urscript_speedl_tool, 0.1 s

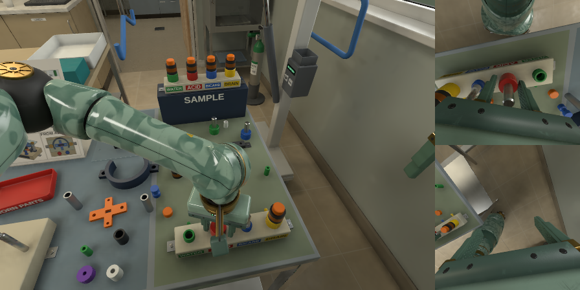R 397 286 220, 0 100 0, 100 0 -9, 110. L 3 459 199, -1 100 0, -97 -1 24, 44. Base. Head 5 45. Camera 1365, 0 71 71, 100 0 0

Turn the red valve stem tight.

speedl(in_tool([0.000, 0.000, 0.000, 0.00, 0.00, 0.00]), a=5) # right
rq_move(0) # right
speedl(in_tool([0.000, 0.000, 0.000, 0.00, 0.01, -1.86]), a=5) # left
rq_move(152) # left
set_base([0.000, 0.000, 0.00])
set_head([0.00, 0.00])
